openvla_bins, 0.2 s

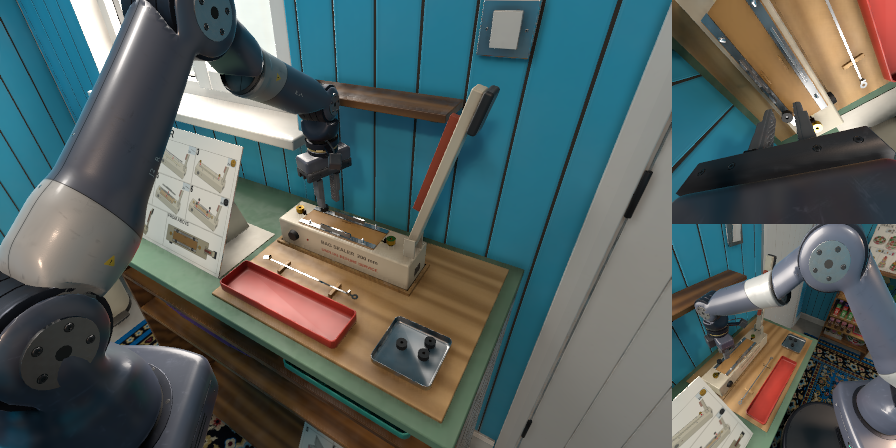R -18 -58 875, 8 79 61, -81 41 -42, 28. Base. Camera 600, -6 -81 -59

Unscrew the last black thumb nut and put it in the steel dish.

121 129 145 131 143 139 65 128 128 128
